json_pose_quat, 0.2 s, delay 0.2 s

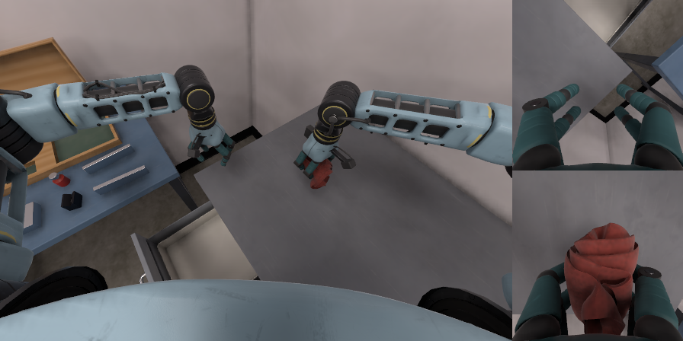R 437 -140 306, 0 0 -100, -63 77 0, 23, tips 19 -19 131, 19 20 131, -19 19 131, -19 -19 131. L 458 142 316, 0 0 -100, 18 98 0, 50, tips 19 33 131, 19 -33 131, -19 -33 131, -19 34 131. Base. Head 3 58. Camera 124 3 788, 52 3 -85, 5 -100 0
{"right": {"position": [0.437, -0.140, 0.306], "rotation": [0.002, 0.335, -0.942, -0.002], "gripper": 0.023, "thumb": [0.019, -0.019, 0.131], "index": [0.019, 0.020, 0.131], "middle": [-0.019, 0.019, 0.131], "ring": [-0.019, -0.019, 0.131]}, "left": {"position": [0.458, 0.142, 0.316], "rotation": [0.000, -0.091, -0.996, 0.000], "gripper": 0.050, "thumb": [0.019, 0.033, 0.131], "index": [0.019, -0.033, 0.131], "middle": [-0.019, -0.033, 0.131], "ring": [-0.019, 0.034, 0.131]}, "base": [0.000, 0.000, 0.000], "head": [0.050, 1.019]}

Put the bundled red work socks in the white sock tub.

{"right": {"position": [0.436, -0.140, 0.306], "gripper": 0.020, "thumb": [0.019, -0.018, 0.131], "index": [0.019, 0.018, 0.131], "middle": [-0.019, 0.018, 0.130], "ring": [-0.019, -0.018, 0.130]}, "left": {"rotation": [0.000, -0.091, -0.996, 0.001], "thumb": [0.019, 0.034, 0.131], "middle": [-0.019, -0.034, 0.131], "ring": [-0.019, 0.033, 0.131]}, "base": [-0.006, 0.003, 0.032], "head": [0.050, 1.017]}
